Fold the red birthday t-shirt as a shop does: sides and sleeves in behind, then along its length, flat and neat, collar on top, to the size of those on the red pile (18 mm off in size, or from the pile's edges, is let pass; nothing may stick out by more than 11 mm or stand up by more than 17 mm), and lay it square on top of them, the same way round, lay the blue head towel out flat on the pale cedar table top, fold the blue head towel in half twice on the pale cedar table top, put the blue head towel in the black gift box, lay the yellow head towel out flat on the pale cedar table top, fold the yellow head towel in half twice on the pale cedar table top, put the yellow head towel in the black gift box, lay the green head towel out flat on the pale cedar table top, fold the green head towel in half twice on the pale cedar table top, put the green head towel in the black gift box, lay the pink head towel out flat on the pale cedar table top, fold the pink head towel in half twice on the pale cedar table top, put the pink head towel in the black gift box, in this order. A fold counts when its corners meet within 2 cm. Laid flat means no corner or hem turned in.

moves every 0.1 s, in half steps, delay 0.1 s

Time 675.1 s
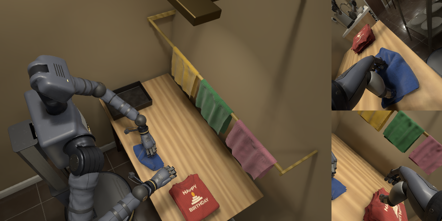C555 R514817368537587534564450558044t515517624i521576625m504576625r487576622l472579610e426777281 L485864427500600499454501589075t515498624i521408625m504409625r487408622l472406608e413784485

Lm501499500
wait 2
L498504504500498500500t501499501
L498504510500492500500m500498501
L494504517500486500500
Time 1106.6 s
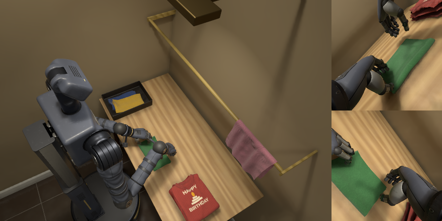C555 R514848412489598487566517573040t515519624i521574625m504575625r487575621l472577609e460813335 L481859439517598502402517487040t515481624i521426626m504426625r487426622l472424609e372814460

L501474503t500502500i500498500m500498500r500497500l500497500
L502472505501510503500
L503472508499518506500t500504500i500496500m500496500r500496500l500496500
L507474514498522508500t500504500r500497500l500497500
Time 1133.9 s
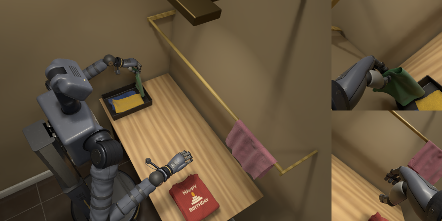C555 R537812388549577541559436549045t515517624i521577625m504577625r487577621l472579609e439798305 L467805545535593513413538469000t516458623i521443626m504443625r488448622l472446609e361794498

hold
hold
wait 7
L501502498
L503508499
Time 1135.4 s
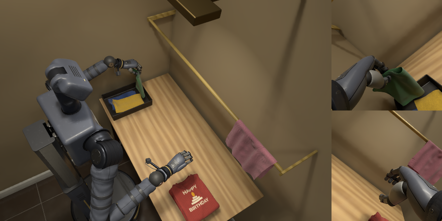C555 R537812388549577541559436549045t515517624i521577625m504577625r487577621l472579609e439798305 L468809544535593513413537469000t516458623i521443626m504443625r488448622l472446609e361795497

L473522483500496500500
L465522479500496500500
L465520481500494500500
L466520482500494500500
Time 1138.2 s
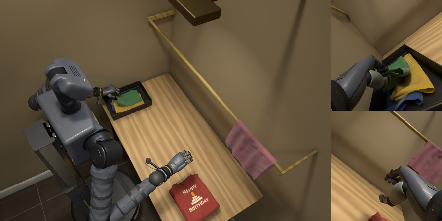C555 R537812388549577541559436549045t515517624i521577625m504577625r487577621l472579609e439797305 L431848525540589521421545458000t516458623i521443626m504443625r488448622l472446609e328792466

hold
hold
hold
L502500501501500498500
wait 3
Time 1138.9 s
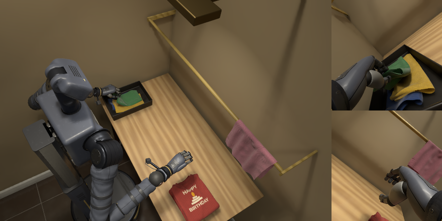C555 R537812388549577541559436549045t515517624i521577625m504577625r487577621l472579609e439797305 L431848525540589521421546458000t516458623i521443626m504443625r488448622l472446609e328792467

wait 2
L504494500499500502500
L509488504
L515480507499500502500
L518474508498500504500
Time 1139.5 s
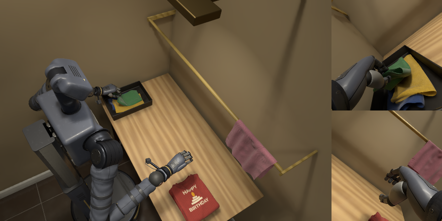C555 R537812388549577541559436549045t515517624i521577625m504577625r487577621l472579609e439797305 L433846526539590521421544458000t516458623i521443626m504443625r488448622l472446609e329794466

L524468511498500504500
L526464514498500504500
L528460515497502505500
L529460514497502505500
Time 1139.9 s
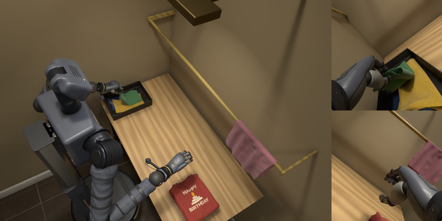C555 R537812388549577541559436549045t515517624i521577625m504577625r487577621l472579609e439797305 L438838529536591519419541458000t516458623i521443626m504443625r488448622l472446609e334797467

L529462514497502505500
L529462514497502505500
L531462514497504505500
L531462514498504504500
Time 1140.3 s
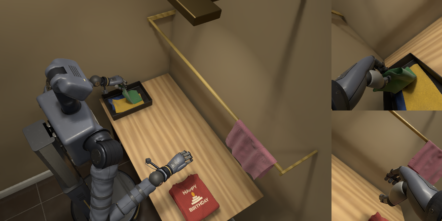C555 R537812388549577541559436549045t515517624i521577625m504577625r487577621l472579609e439797305 L444830532533593517417537459000t516458623i521443626m504443625r488448622l472446609e340799473

L531462514498504504500
L531464514497504505500
L533464515497504505500
L533466515497504505500
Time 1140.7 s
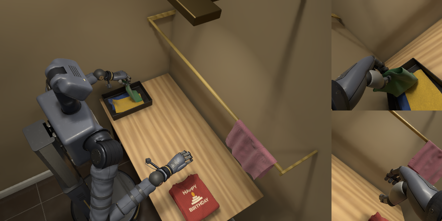C555 R537812388549577541559436549045t515517624i521577625m504577625r487577621l472579609e439797305 L450823534530594514415534460000t516458623i521443626m504443625r488448622l472446609e345799480

L531470514497504505500
L525476514497504505500e532498530
L517482510e525498523
L513488506499502502500e515498516
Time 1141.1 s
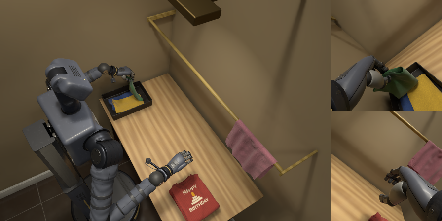C555 R537812388549577541559436549045t515517624i521577625m504577625r487577621l472579609e439798305 L456817538527596512412530462000t516458623i521443626m504443625r488448622l472446609e353798489

L507494503
hold
hold
hold
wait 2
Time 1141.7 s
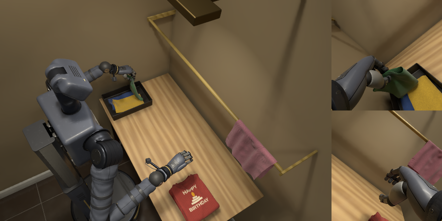C555 R537812388549577541559436549045t515517624i521577625m504577625r487577621l472579609e439798305 L457817538527596512412529463000t516458623i521443626m504443625r488448622l472446609e354798490

hold
L500494500
L502488501501502498500
L504480502
L505474503501502498500
L509468504500502496500
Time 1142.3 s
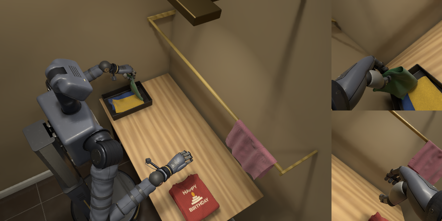C555 R537812388549577541559436549045t515517624i521577625m504577625r487577621l472579609e439798305 L458814538528595512412530464000t516458623i521443626m504443625r488448622l472446609e354797492

L511464505500504496500
L512464508502504496500
L514464509503502495500
L515466507502502496500
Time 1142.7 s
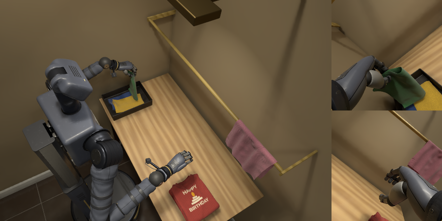C555 R537812388549577541559436549045t515517624i521577625m504577625r487577621l472579609e439798305 L460806540531594512412533466000t516458623i521443626m504443625r488448622l472446609e356795495

L516464508502502496500
L520466509502502496500
L522466510500502496500
L523470513
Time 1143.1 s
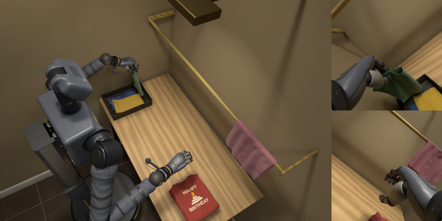C555 R537812388549577541559436549045t515517624i521577625m504577625r487577621l472579609e439798305 L464799542534593513412536468000t516458623i521443626m504443625r488448622l472446609e360793499

L525476514502502496500
L526484514
L529490514502500496500
L534494518
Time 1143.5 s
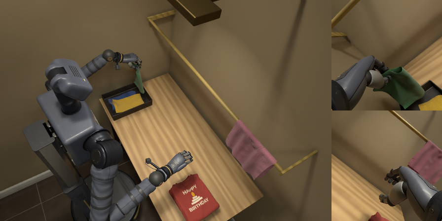C555 R537812388549577541559436549045t515517624i521577625m504577625r487577621l472579609e439798305 L469794545536593513413538469000t516458623i521443626m504443625r488448622l472446609e366792502

L535498519501500498500
L535498519502500496500
L534500516
L533502515502500496500
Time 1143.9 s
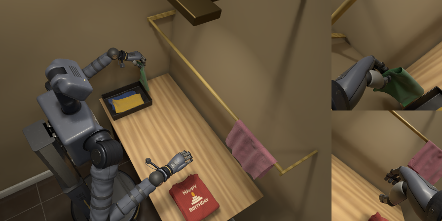C555 R537812388549577541559436549045t515517624i521577625m504577625r487577621l472579609e439798305 L476794548537592513414540469000t516458623i521443626m504443625r488448622l472446609e372792504

L530510516
L523522513
L515530507
L507534503
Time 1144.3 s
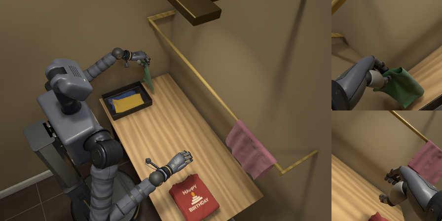C555 R537812388549577541559436549045t515517624i521577625m504577625r487577621l472579609e439798305 L483796552539591514414541469000t516458623i521443626m504443625r488448622l472446609e378792504

L502536501
L498534499
L498530499
L500522500
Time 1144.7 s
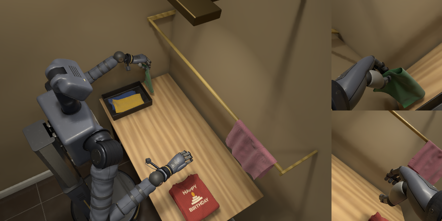C555 R537812388549577541559436549045t515517624i521577625m504577625r487577621l472579609e439798305 L483804552539591514414541469000t516458623i521443626m504443625r488448622l472446609e378794502

L500516500e504508491
L500508500
hold
hold
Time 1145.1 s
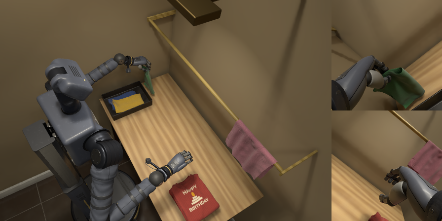C555 R537812388549577541559436549045t515517624i521577625m504577625r487577621l472579609e439798305 L483807552539591514414541469000t516458623i521443626m504443625r488448622l472446609e378795501

hold
hold
hold
hold
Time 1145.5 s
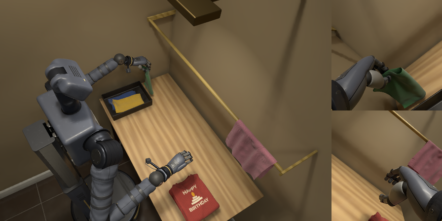C555 R537812388549577541559436549045t515517624i521577625m504577625r487577621l472579609e439798305 L483807552539591514414541469000t516458623i521443626m504443625r488448622l472446609e378795501

hold
hold
hold
hold
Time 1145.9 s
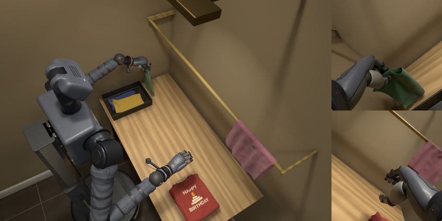C555 R537812388549577541559436549045t515517624i521577625m504577625r487577621l472579609e439798305 L483807552539591514414541469000t516458623i521443626m504443625r488448622l472446609e378795501

hold
hold
hold
hold
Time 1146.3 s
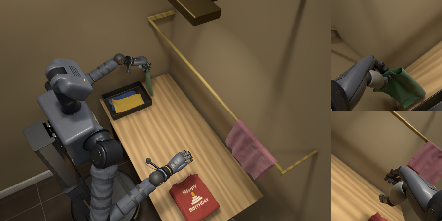C555 R537812388549577541559436549045t515517624i521577625m504577625r487577621l472579609e439798305 L483807552539591514414541469000t516458623i521443626m504443625r488448622l472446609e378795501

hold
hold
hold
L495500496
L488502492
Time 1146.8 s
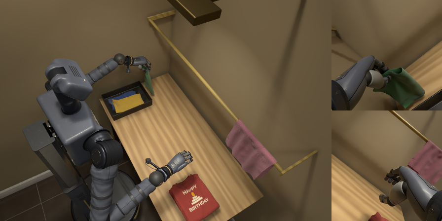C555 R537812388549577541559436549045t515517624i521577625m504577625r487577621l472579609e439798305 L483807552539591514414541469000t516458623i521443626m504443625r488448622l472446609e378795501

L480502491
L475504488501498498500
L470506484502498496500
L466510482500498496500
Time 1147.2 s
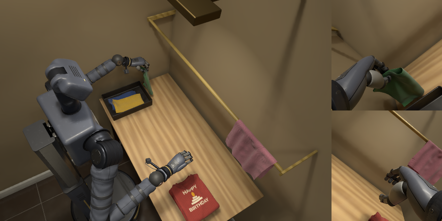C555 R537812388549577541559436549045t515517624i521577625m504577625r487577621l472579609e439798305 L479808550539591515415542469000t516458623i521443626m504443625r488448622l472446609e372797498

L464512483
L466514482501498498500
L468516483501498498500
L468518483501498498500
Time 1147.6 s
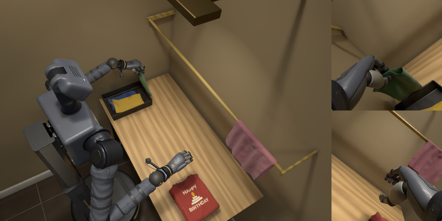C555 R537812388549577541559436549045t515517624i521577625m504577625r487577621l472579609e439798305 L473810546541590516416544468000t516458623i521443626m504443625r488448622l472446609e365798495

L468520483501496498500
L470524484502496496500
L470526484
L470526484501498498500
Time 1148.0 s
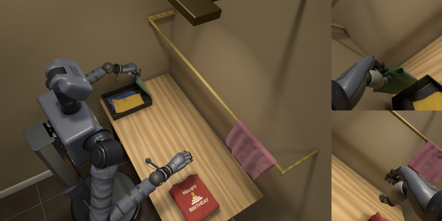C555 R537812388549577541559436549045t515517624i521577625m504577625r487577621l472579609e439798305 L465815542543589518418546466000t516458623i521443626m504443625r488448622l472446609e356800488

L471526486501498498500
L472526485501498498500
L471526486501496498500
L473526487
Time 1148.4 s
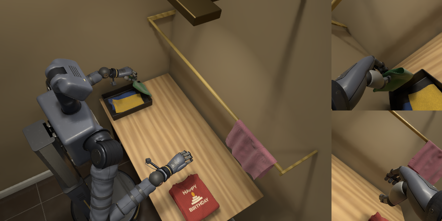C555 R537812388549577541559436549045t515517624i521577625m504577625r487577621l472579609e439798305 L460820540544588519419547465000t516458623i521443626m504443625r488448622l472446609e351800484

L477524487500498500500
L480520491500498500500
L485516493500498500500
L491512496
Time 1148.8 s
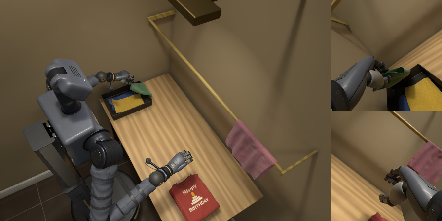C555 R537812388549577541559436549045t515517624i521577625m504577625r487577621l472579609e439798305 L454826537544588520420548464000t516458623i521443626m504443625r488448622l472446609e346800478

L495508497
L498502499
hold
hold
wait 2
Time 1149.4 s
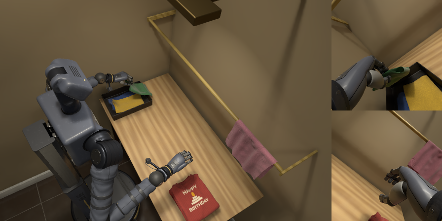C555 R537812388549577541559436549045t515517624i521577625m504577625r487577621l472579609e439798305 L453827537544588520420548463000t516458623i521443626m504443625r488448622l472446609e345800478

L498504499501498498500
L495508497
L491514496
L489518495500498500500
L487522494
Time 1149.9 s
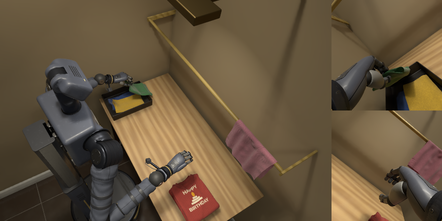C555 R537812388549577541559436549045t515517624i521577625m504577625r487577621l472579609e439798305 L452828536544587521421549463000t516458623i521443626m504443625r488448622l472446609e344800476

L485524493501496498500
L484526492
L482526492501496498500
L482524492
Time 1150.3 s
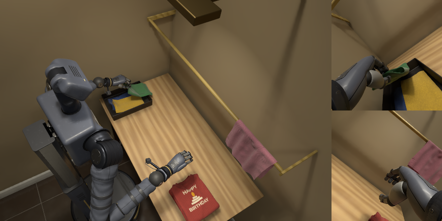C555 R537812388549577541559436549045t515517624i521577625m504577625r487577621l472579609e439798305 L449834535545587522422550461000t516458623i521443626m504443625r488448622l472446609e341801472

L482524492
L480522491
L481522489500498500500
L481522489
